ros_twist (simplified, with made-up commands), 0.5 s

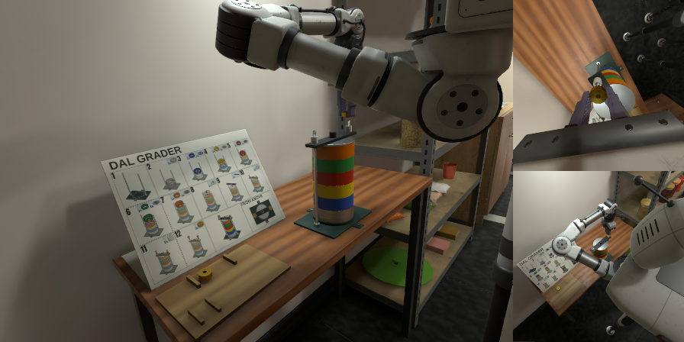R 506 -247 300, 0 0 -100, -89 47 0, 28. Base. Camera 175 540 407, 63 -72 -30, -77 -63 -9

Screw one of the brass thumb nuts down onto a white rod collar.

twist: {linear: {x: -0.005, y: -0.009, z: -0.019}, angular: {x: 0.00, y: 0.00, z: 0.00}}
gripper: {position: 0.000}
cmd_vel: {linear: {x: 0.000, y: 0.000}, angular: {z: 0.000}}
